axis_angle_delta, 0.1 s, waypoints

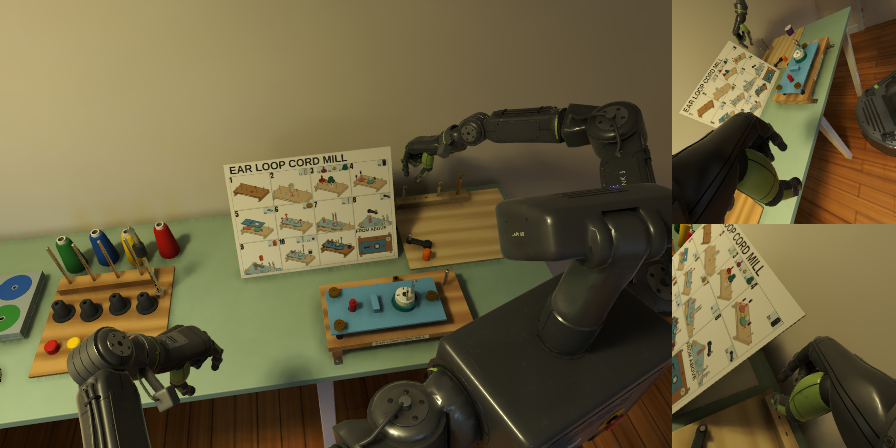R 642 -229 943, 8 17 -98, 92 36 14, 6, tips 15 31 124, 16 62 126, 6 43 74, -10 40 66, -22 39 60. L 332 431 996, -1 -1 -100, -40 92 0, 25, tips 15 -19 125, 15 -74 125, 7 -44 74, -10 -40 66, -21 -39 60. Base. Camera -144 405 1770, 63 -32 -71, -48 -88 -3

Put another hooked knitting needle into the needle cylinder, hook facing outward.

right position: 4.3 -1.8 -0.4; rotation: 0.13 0.11 -0.99 22.8; gripper: 0.6; thumb: 0.0 0.0 0.0; index: -0.1 0.0 0.0; middle: 0.0 0.0 -0.2; ring: 0.0 0.0 0.0; little: 0.0 0.0 0.0
left position: 0.0 0.0 0.0; rotation: -0.54 0.69 0.49 0.4; gripper: 2.5; thumb: 0.0 0.0 0.0; middle: 0.0 0.0 0.0; ring: 0.0 0.0 -0.1; little: -0.1 0.0 0.0
base: 0.0 0.0 0.0
